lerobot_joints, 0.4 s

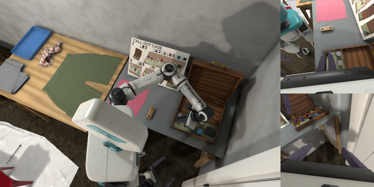R joints -34 40 -31 138 -4 -34 43, 300 -81 810, 65 51 -56, 36 -86 -37, 128. L joints 92 31 -100 89 108 -105 -146, 388 192 934, -44 20 -88, 43 90 0, 7. Torso joints 373. Base. Camera 229 -205 2114, -6 45 -89, 100 -3 -8
{"right_j1.pos": -33.7, "right_j2.pos": 40.0, "right_j3.pos": -30.7, "right_j4.pos": 137.9, "right_j5.pos": -3.7, "right_j6.pos": -33.7, "right_j7.pos": 43.2, "right_grip.pos": 100, "left_j1.pos": 92.4, "left_j2.pos": 30.5, "left_j3.pos": -99.9, "left_j4.pos": 89.1, "left_j5.pos": 108.1, "left_j6.pos": -105.4, "left_j7.pos": -146.1, "left_grip.pos": 6, "t1.pos": 372.7, "forward.pos": 0.0, "left.pos": 0.0, "turn_left.pos": 0.0}

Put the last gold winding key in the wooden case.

{"right_j1.pos": -33.7, "right_j2.pos": 39.9, "right_j3.pos": -30.7, "right_j4.pos": 137.5, "right_j5.pos": -3.7, "right_j6.pos": -33.4, "right_j7.pos": 43.2, "right_grip.pos": 100, "left_j1.pos": 88.5, "left_j2.pos": 21.6, "left_j3.pos": -100.5, "left_j4.pos": 72.7, "left_j5.pos": 104.0, "left_j6.pos": -104.5, "left_j7.pos": -154.0, "left_grip.pos": 0, "t1.pos": 374.6, "forward.pos": 0.0, "left.pos": 0.0, "turn_left.pos": 0.0}
